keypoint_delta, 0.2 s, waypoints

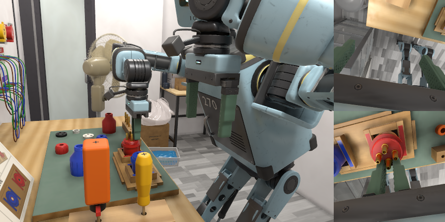R -88 278 738, 0 100 0, -37 0 93, 13. L 80 127 432, 1 100 0, -37 0 93, 110. Base. Camera 383, 1 25 97, 100 -5 0

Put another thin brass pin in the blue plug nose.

R500478501500500500500500500
